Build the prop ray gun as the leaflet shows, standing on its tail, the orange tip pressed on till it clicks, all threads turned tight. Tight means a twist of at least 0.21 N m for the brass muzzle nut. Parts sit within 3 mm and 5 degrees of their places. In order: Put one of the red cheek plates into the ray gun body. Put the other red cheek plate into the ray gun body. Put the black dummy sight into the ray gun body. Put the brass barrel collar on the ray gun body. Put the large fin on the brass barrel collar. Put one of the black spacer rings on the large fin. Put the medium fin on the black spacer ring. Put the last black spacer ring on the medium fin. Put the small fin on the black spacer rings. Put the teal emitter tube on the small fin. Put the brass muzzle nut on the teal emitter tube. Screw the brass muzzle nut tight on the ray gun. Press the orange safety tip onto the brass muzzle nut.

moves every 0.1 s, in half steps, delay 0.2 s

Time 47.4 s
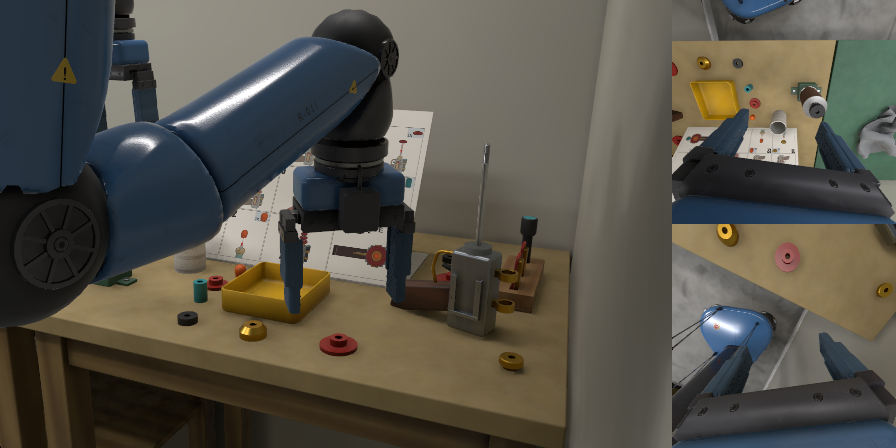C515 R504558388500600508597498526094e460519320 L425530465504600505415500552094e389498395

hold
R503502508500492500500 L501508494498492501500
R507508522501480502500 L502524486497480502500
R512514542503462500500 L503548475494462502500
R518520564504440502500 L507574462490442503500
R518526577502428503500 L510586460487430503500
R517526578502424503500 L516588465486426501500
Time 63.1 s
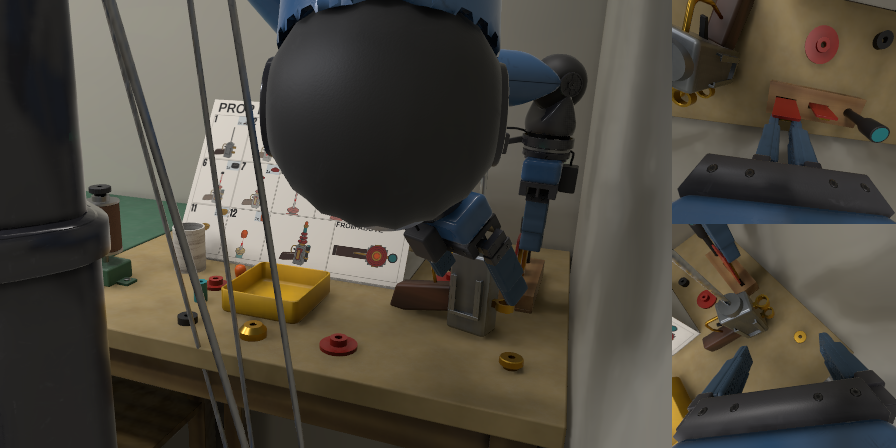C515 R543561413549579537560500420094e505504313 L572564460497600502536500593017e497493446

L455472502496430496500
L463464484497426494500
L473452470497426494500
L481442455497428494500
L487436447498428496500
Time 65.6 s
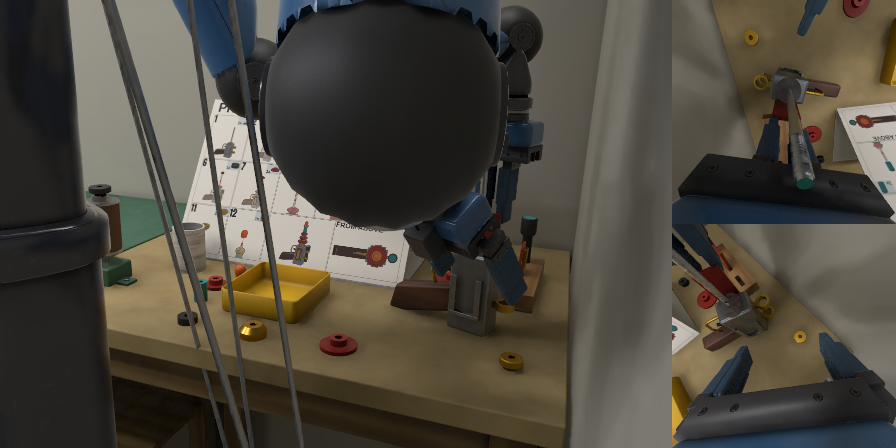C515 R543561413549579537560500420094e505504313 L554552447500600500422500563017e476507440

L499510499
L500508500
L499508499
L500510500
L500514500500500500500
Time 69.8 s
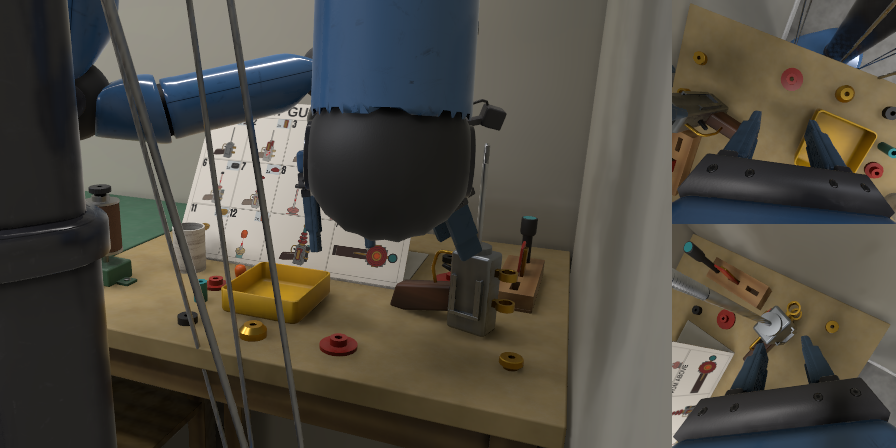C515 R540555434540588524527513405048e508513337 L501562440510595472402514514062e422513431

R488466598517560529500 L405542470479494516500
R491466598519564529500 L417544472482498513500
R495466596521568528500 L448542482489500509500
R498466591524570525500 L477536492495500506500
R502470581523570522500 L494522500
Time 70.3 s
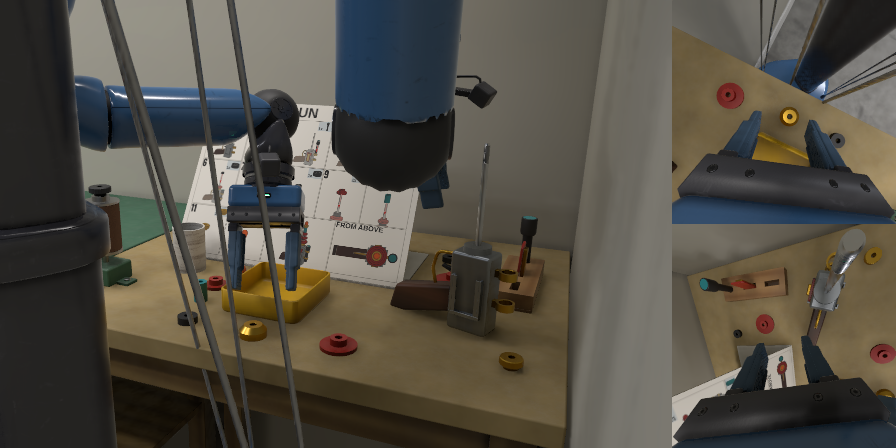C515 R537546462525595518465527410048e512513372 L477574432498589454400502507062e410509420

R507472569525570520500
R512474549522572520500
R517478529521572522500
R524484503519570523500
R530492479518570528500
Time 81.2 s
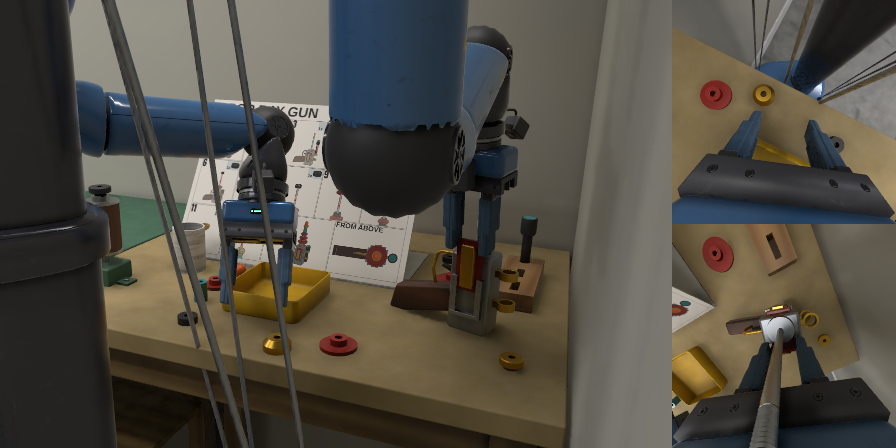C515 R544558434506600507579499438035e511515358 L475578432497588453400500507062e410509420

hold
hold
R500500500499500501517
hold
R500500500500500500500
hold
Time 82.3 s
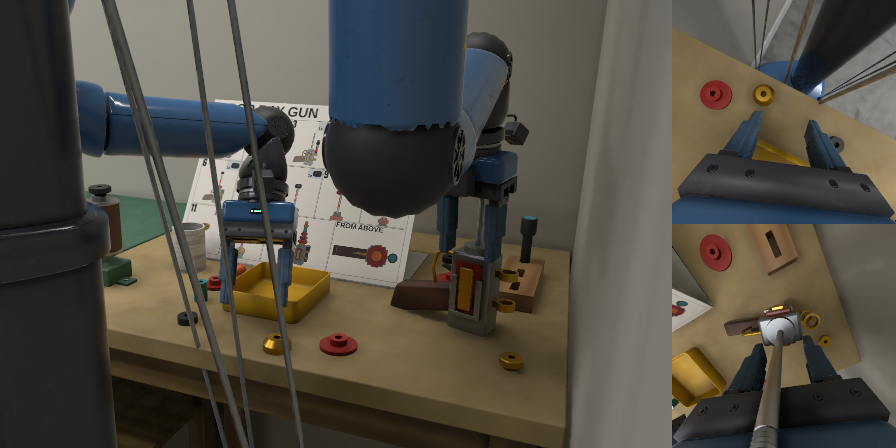C515 R544560434506600507579500438052e511515357 L475578432497588453400500507062e410509420

R497434497506500497500
R508428512507502495500
R527440541510508495500
R545464566508510494500
R557488580508512494500
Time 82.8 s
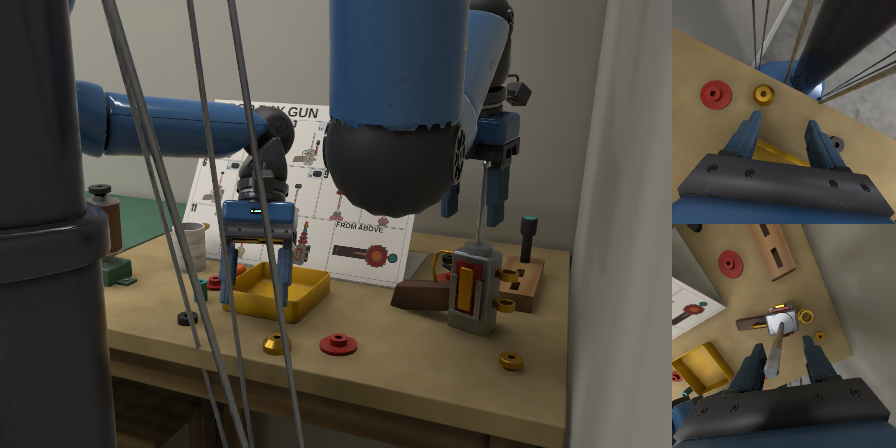C515 R545546435508599511578500438052e511515359 L475578432497588453400500507062e410509420

R561504587510512493500
R564514587508512491500
R562522583507510493500
R561528581507510493500
R560528583508508491500
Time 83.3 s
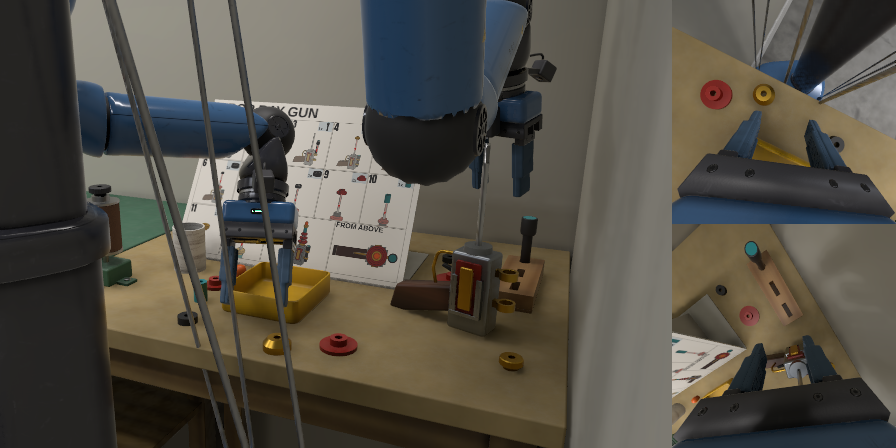C515 R560543456516597517571501430052e519512377 L475578432497588453400500507062e410509420

R557524586507506493500
R553522587504506493500
R546522586504504493500
R531526567505500494500
R515530536
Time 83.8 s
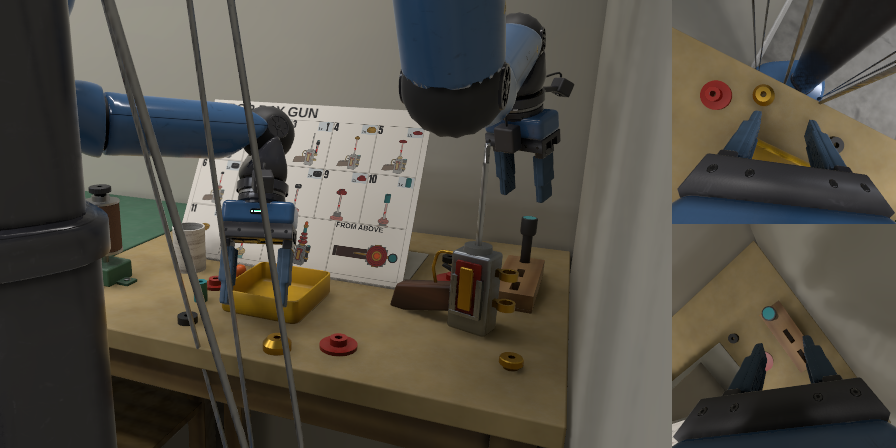C515 R576550479523595520566500425052e529504396 L475578432497588453400500507062e410509420

R505526513501500499500
hold
R499502499
hold
hold
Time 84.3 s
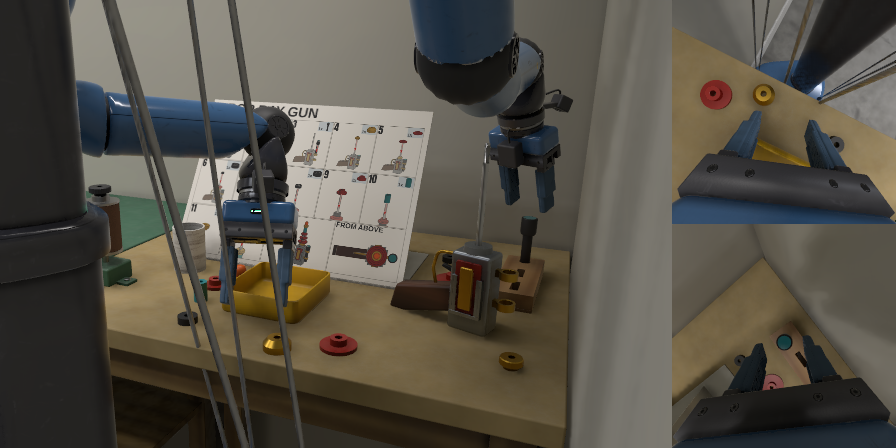C515 R580556489526594522565500424052e532498404 L475578432497588453400500507062e410509420

R504508504
R507518507
R509522508
R509524505
R507520504
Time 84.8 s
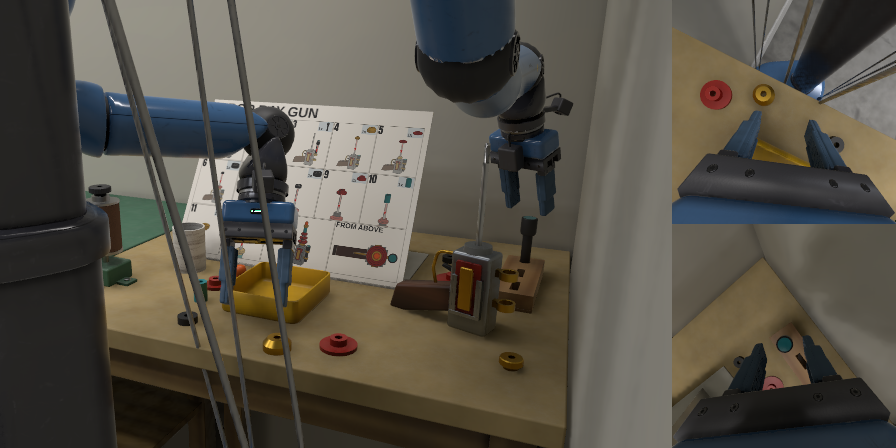C515 R581558490526594522565500424052e533497404 L475578432497588453400500507062e410509419

R504514504
hold
hold
hold
R500500500
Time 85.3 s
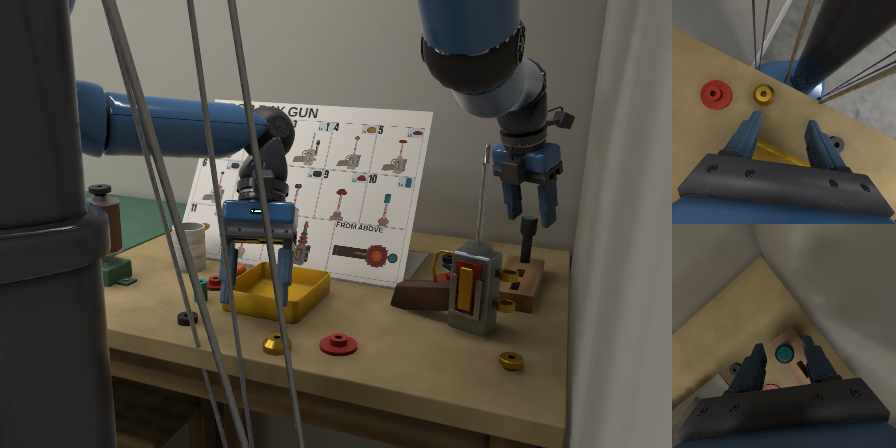C515 R583563491526594522565500424052e534495407 L475578432497588453400500507062e410509420

hold
R500500500500500500460
R500500500500500500460
R500500500500500500460
R499498499500500500460
R499498499500500500468
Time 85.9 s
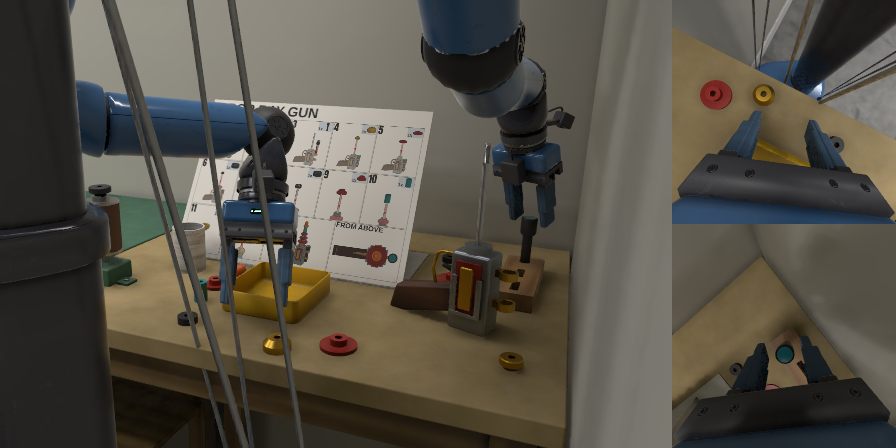C515 R583563491526594522565500424039e534495407 L475578432497588453400500507062e410509419

R500500500
R500498500
R500486500
R500474500
R500460500
R493452496501506501500
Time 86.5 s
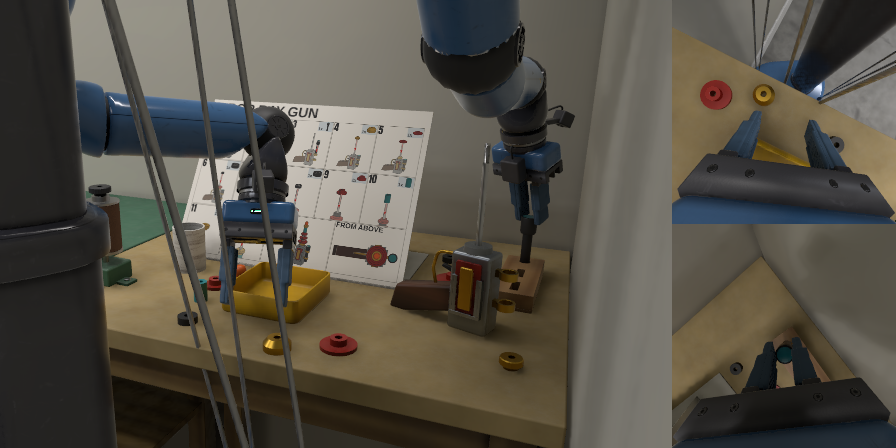C515 R583562491526594522565500424024e534496406 L475578432497588453400500507062e410509419

R468456490505528510500
R441468484508550518500
R428484477511564521500
R423494475514572521500
R427498473515574519500
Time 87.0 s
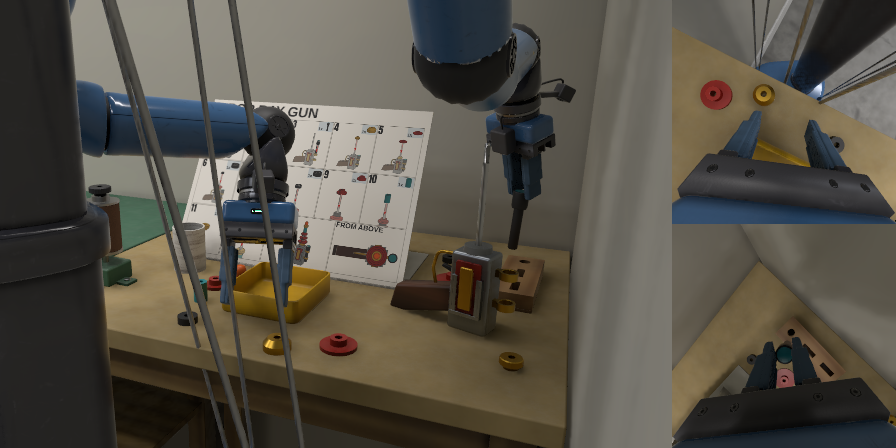C515 R576551489524595521549507413024e531498404 L475578432497588453400500507062e410509420

R432498473515574516500
R438500473513574515500
R445502471513576512500
R452502469510576510500
R456502468507576510500
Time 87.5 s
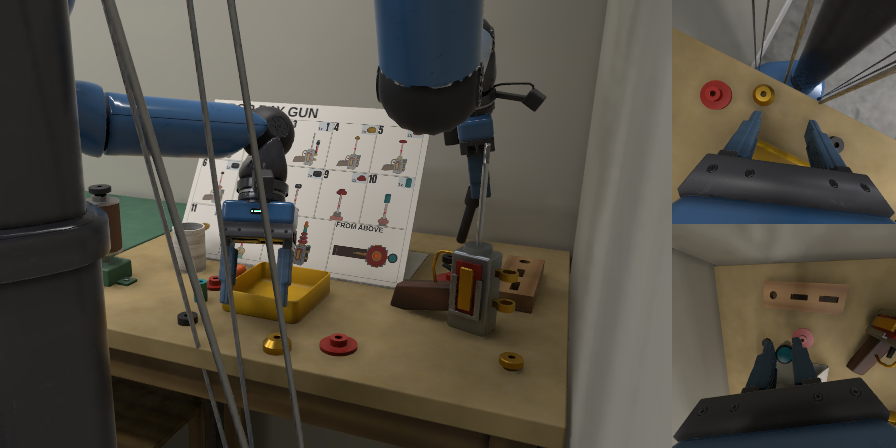C515 R557550482521596519480523405024e522505395 L475578432497588453400500507062e410509420

R465502467507576510500
R473502467506576511500
R483504465503576514500
R489506465502576515500
R497506465502576518500
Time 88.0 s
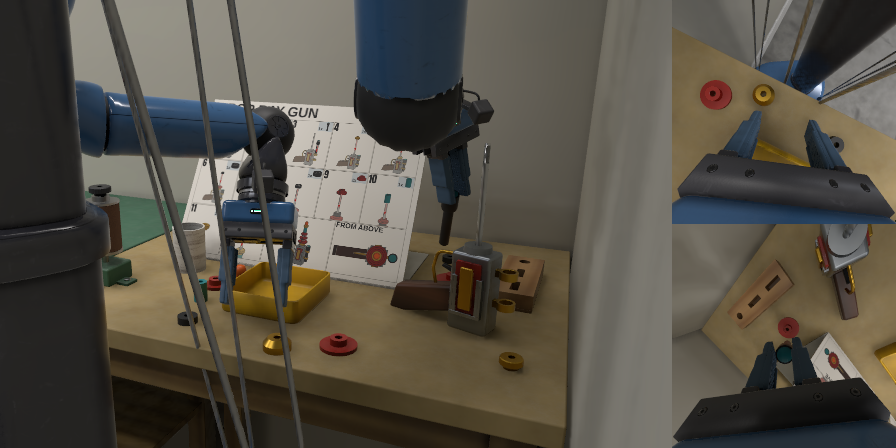C515 R546551473523597510420525445024e517508390 L475578432497588453400500507062e410509420

R504506466502574521500
R514508467504572525500
R520508470508572527500
R524506471511572526500
R526504472512572525500
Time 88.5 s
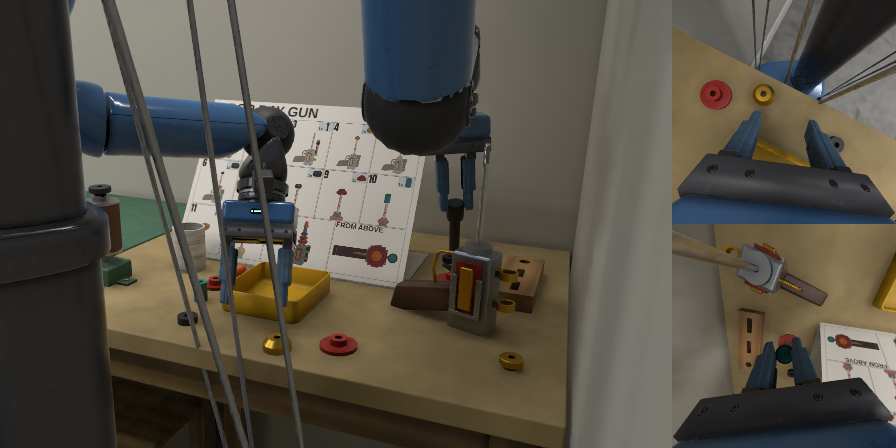C515 R546552463508600501401508513024e519509388 L475578432497588453400500507062e410509419

R524502474514572521500
R523500475515572516500
R522496474512574514500
R520494472510574512500
R519492474510576510500
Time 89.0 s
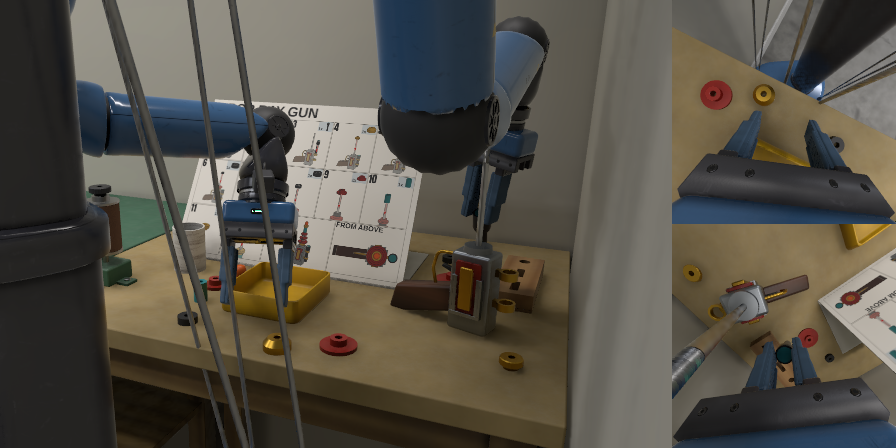C515 R553554456491599514433483572024e522511378 L475578432497588453400500507062e410509419

R519488474507576507500
R516484471505576507500
R512482470502576510500
R509480470500576511500
R506476470498576514500
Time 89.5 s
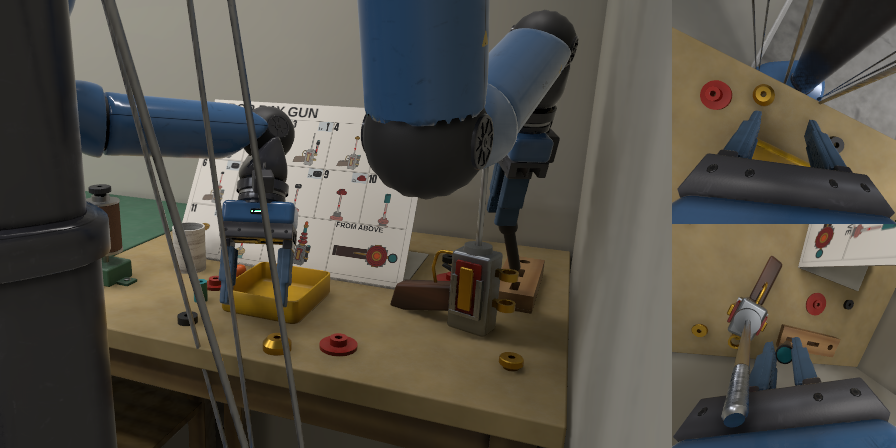C515 R558551448497596527499473596024e517514367 L475578432497588453400500507062e410509419

R500472470496576516500
R496470472496574519500
R493470472499572521500
R493468472502574524500
R492468473506574522500
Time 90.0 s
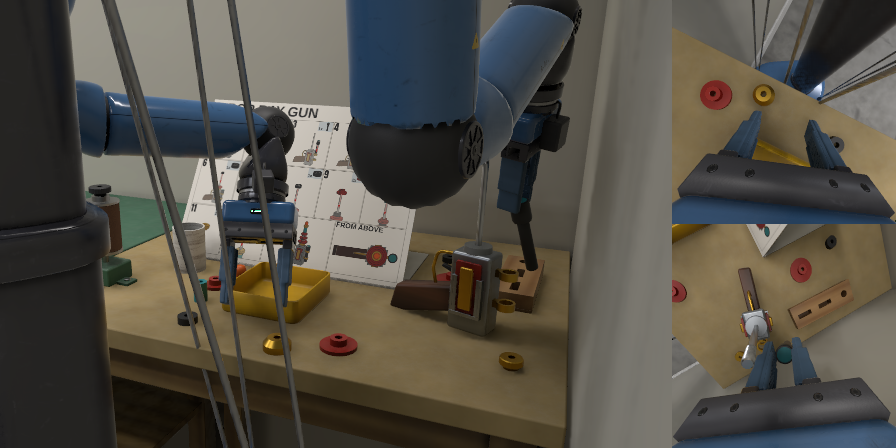C515 R559544440503597525567479572024e515514363 L475578432497588453400500507062e410509420

R493468475508574521500
R495468476511572518500
R495472479512566517500
R497492486509548511500
R498512493506526505500
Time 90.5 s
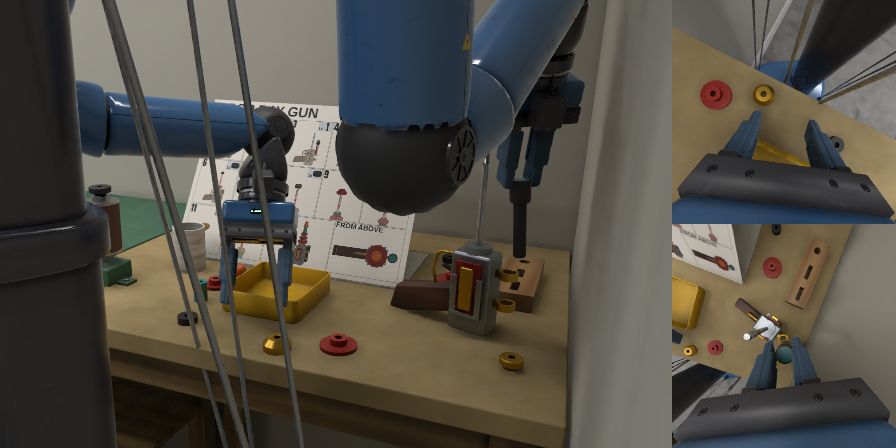C515 R557535433503595530599494510024e512515359 L475578432497588453400500507062e410509420

R500512497503512503500
R501504499
hold
hold
R502502510
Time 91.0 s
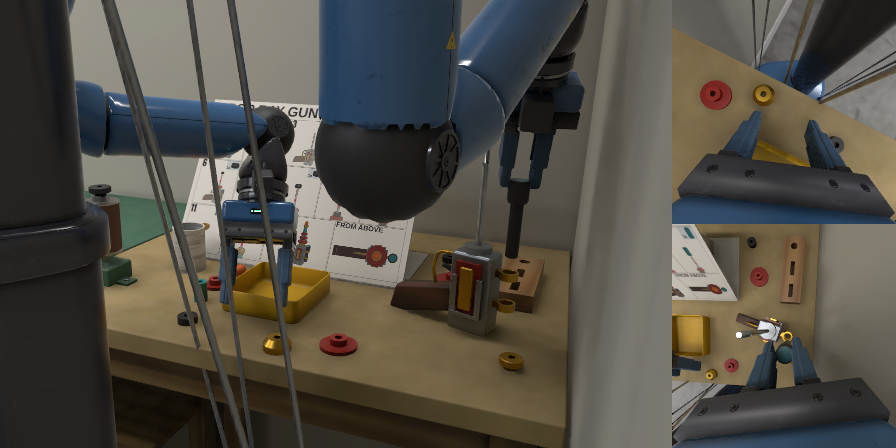C515 R557535431505594534599500484024e509515354 L475578432497588453400500507062e410509419

R502504518
R503512517
R503518511
R502520504
R500518500500500497500
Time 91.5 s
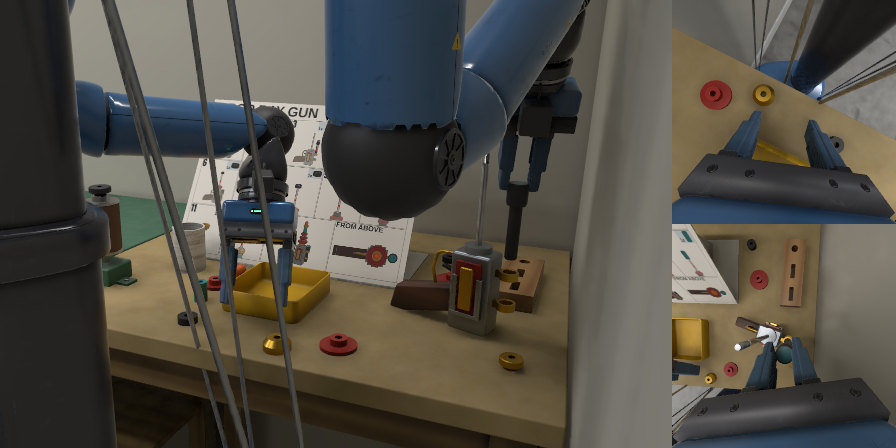C515 R557537434505594534599500485024e510515356 L475578432497588453400500507062e410509419

R499516499
R499512499500500500500
R500510500
R500512500
R500520500
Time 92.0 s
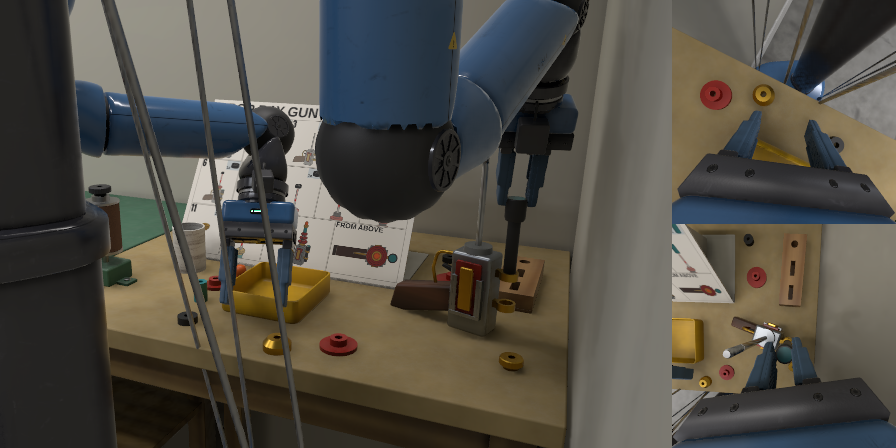C515 R557542434506594534599500485024e509515355 L475578432497588453400500507062e410509419

R500528500
R500530500
R500530500
R500530500
R500530500
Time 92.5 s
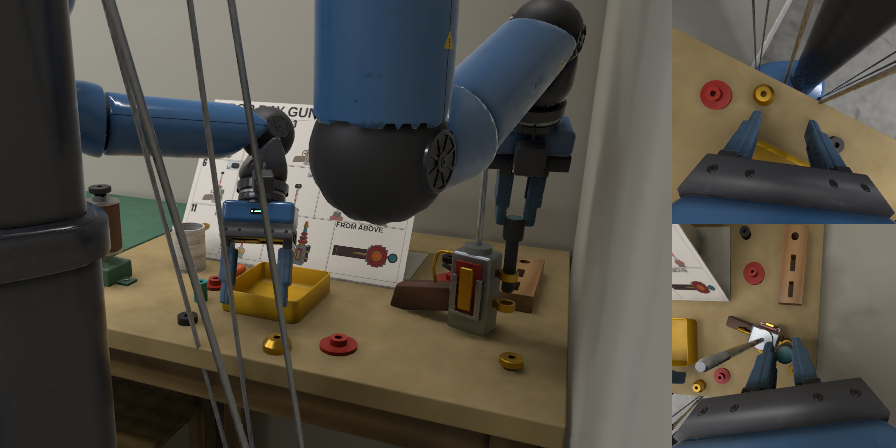C515 R557549434505594534599500485024e508515353 L475578432497588453400500507062e410509420

R500528500
R500526500
R500520500
R499514499
hold
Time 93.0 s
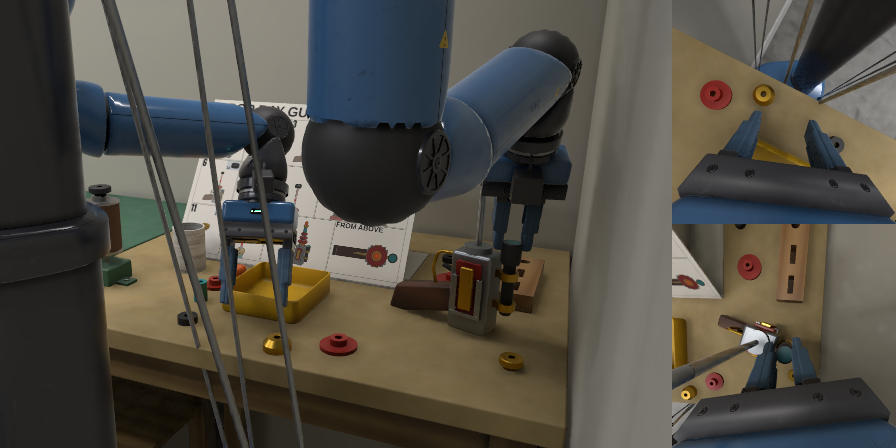C515 R557557434505594534599500485024e507515352 L475578432497588453400500507062e410509419

R500502500
hold
hold
R500500500500500500512
hold
hold
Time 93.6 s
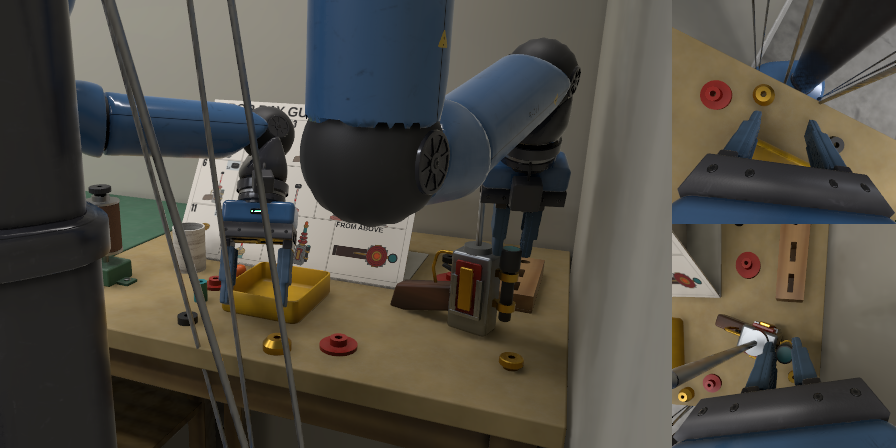C515 R557558434506594534599500485024e507515351 L475578432497588453400500507062e410509419

hold
R499496499 L500500500500498500500
R500484494 L503500494500490500500
R498468490 L507500490500478500500
R497446486 L511498483500458500500
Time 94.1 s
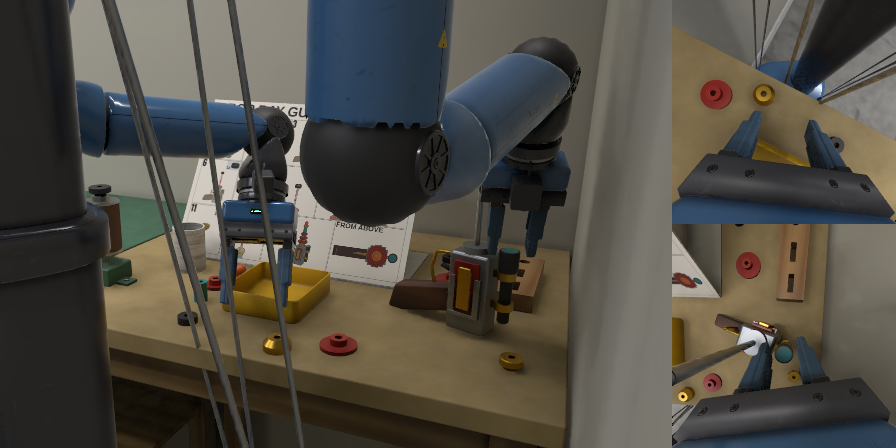C515 R557557434506594534599500485036e507515351 L476578432498588453400500506062e410509419

R497432486499496499500 L513498477500442500500
R505442510495474493500 L516498474500434500500
R513462542491450489500 L517498472500430500500
R519486564490438485500 L516500477500432500500
R521502574491434483500 L516500482501436499500
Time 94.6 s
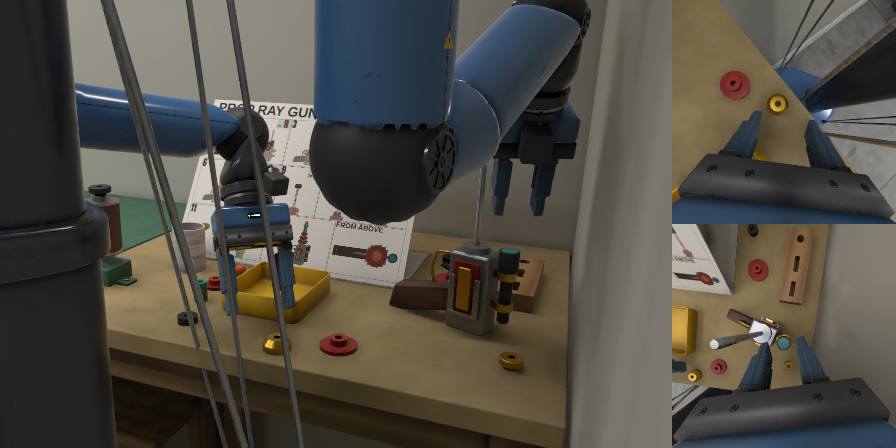C515 R558543434505594532600496498036e508515353 L479578426519589458409500459062e401504417

R520506576492430482500 L512498487500452497500
R518506574496428480500 L507498490500468497500
R514506570499428483500 L504498493499484499500
R512506566501428484500
R511506562502428486500
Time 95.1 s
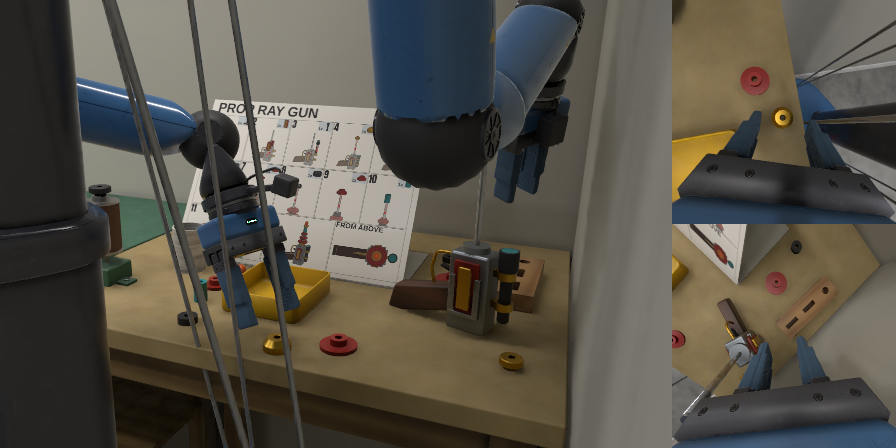C515 R563544454501596527578482560036e521513372 L482578422536588470436500423062e387498430

R506508558502426489500
R502508554504426490500
R498508550503426491500
R493508543500426494500
R491508536498426496500
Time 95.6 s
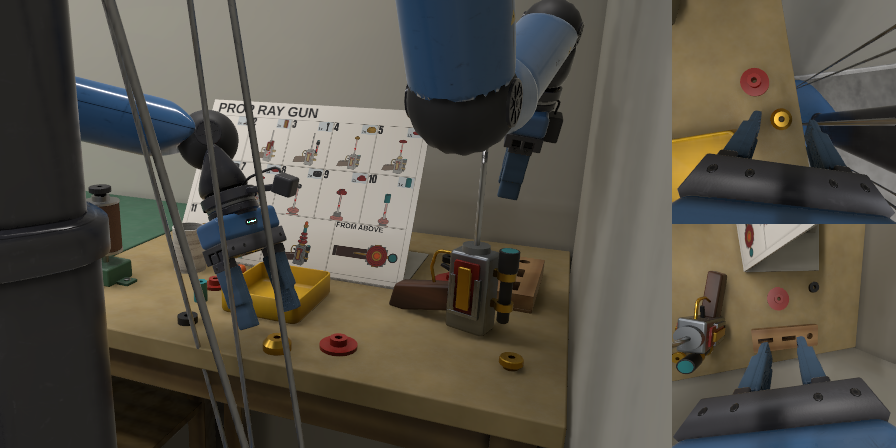C515 R565546470493596527519475595036e528508386 L482577421536588470437500423062e386498430

R488508524498426496500 L500500500
R485508516496426496500
R479508508491426495500
R476508499488426492500
R473510488487428488500
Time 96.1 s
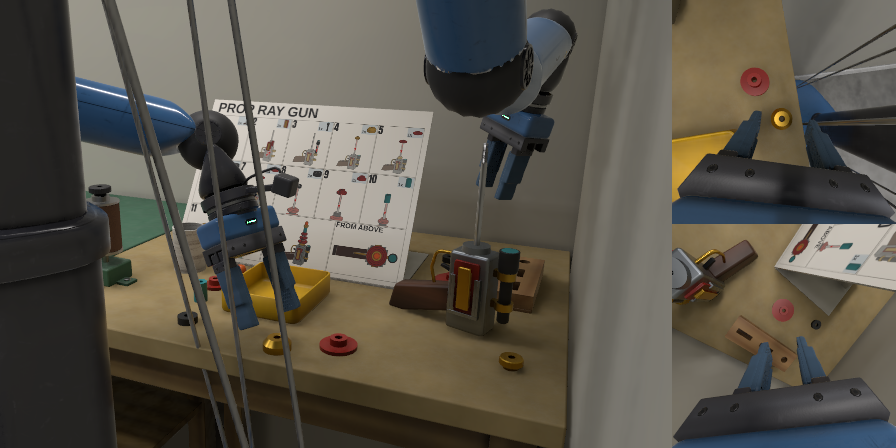C515 R561549478481597514451478584036e534500399 L482578421536588470437500423062e386498430

R470510480484430485500
R466508472484430482500
R463508463484432477500
R463510455485434472500
R461508448486434471500
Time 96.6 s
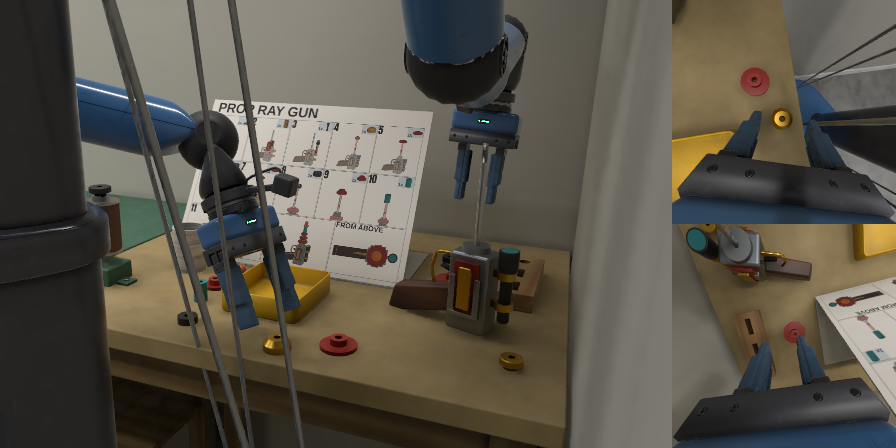C515 R553552473494599490406498535036e530498405 L482578422536588470437500423062e386498430

R464508445489434471500
R468510443490432472500
R472510442492430473500
R478510439495430476500
R485510434495430479500
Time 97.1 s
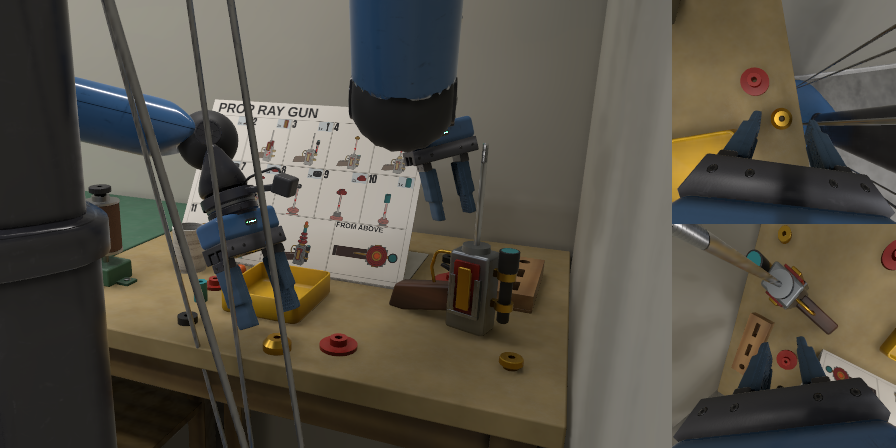C515 R543554458530595487408525471036e516508390 L482578421536588470437500423062e386498430

R490510431494428483500
R499510428491428486500
R506512423488428486500
R515512419485430486500
R524512413481432485500
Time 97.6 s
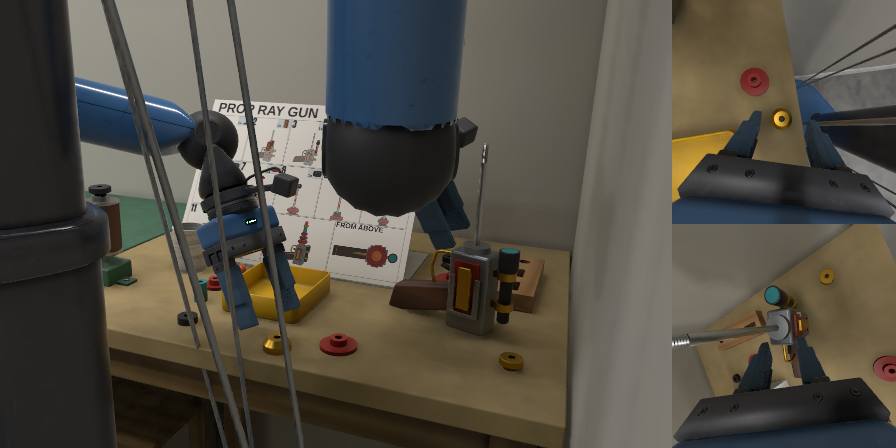C515 R541557439547588509453534419036e510515358 L482578421536588470437500423062e386498430

R532512410477434481500
R541510409474440478500
R548508413472448477500
R549508418474454476500
R540506436479468478500
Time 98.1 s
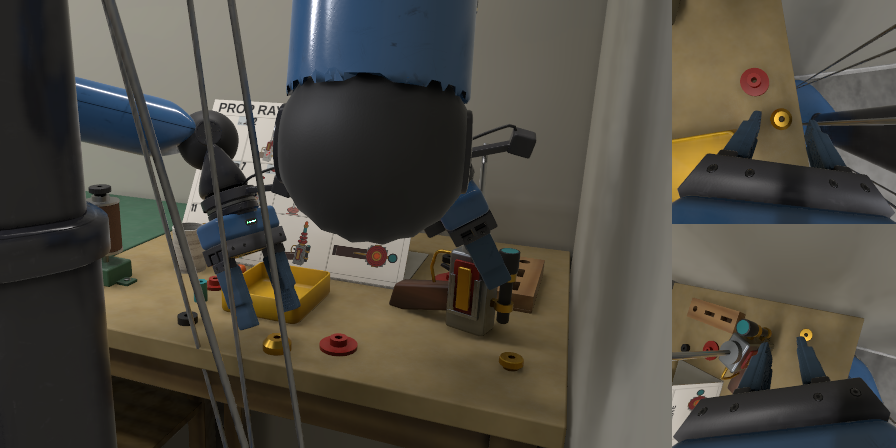C515 R549560415551583522514517403036e505510326 L482578421536588470437500423062e386498430

R528504461487480485500
R515502481494490492500
R505500494497498497500
hold
hold
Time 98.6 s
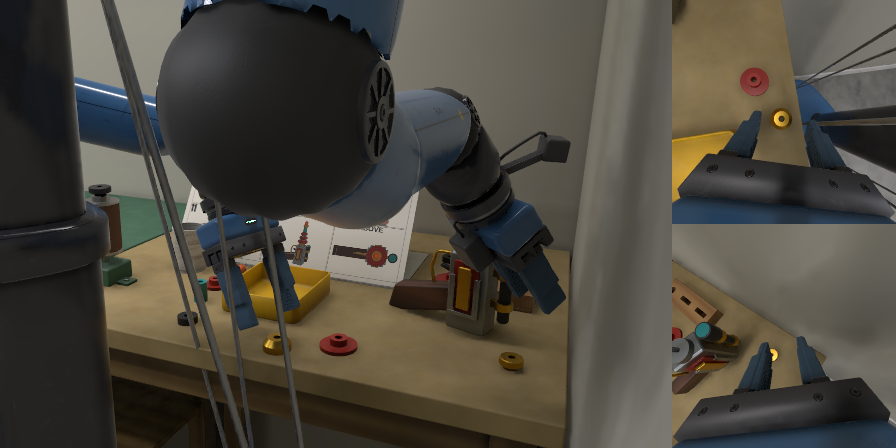C515 R557561403557579523537500407036e494504316 L482578421536588470437500423062e386498430

L504512498500498500500
L510524495
R500500500 L514528494
L514528494
L510522493
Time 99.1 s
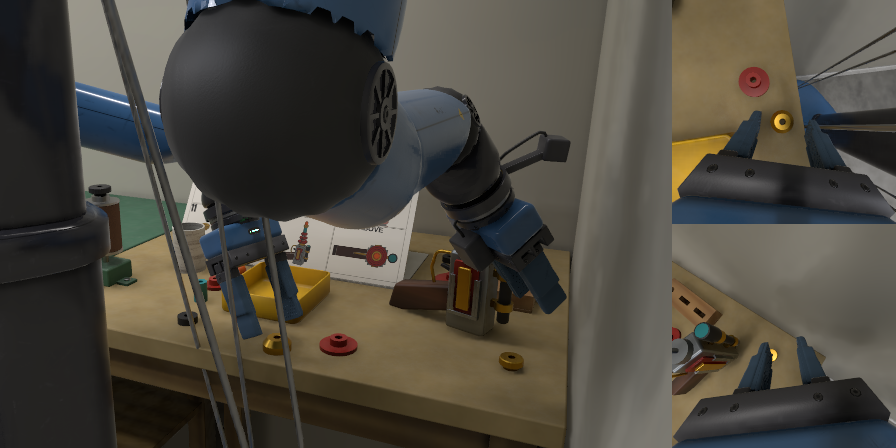C515 R557561403557579523537500407036e494504316 L484581421537588470437500422062e388499432

L507514495
L503508497
hold
hold
R500500500
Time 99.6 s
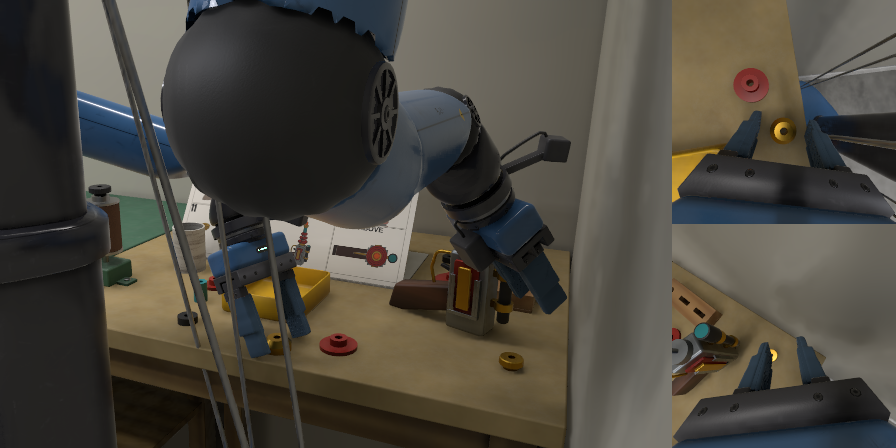C515 R557561403557579523537500407036e494504316 L486586419537588470437500422062e391501435

L500498500501500501460
L500498500501500501460
L500500500500500500460
hold
L500500500500500500460
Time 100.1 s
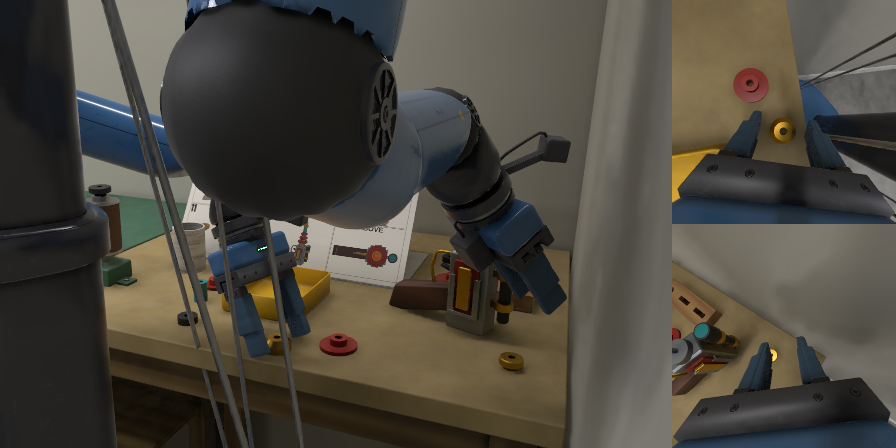C515 R557561403557579523537500407036e494504316 L486585419536589471437500422062e391502436

L500498500500500500460
hold
L500500500
L500498500
L500484500
L504468501
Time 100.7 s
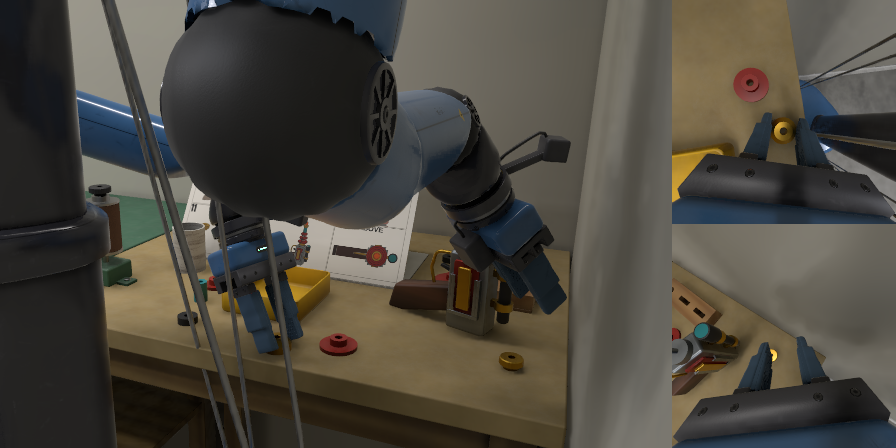C515 R557561403557579523537500407036e494504316 L486586420536589471437500422035e391502436

L520448508500494500500
L539434514501486499500
L556428519500482497500
L566428523499482499500
L569428526500482500500
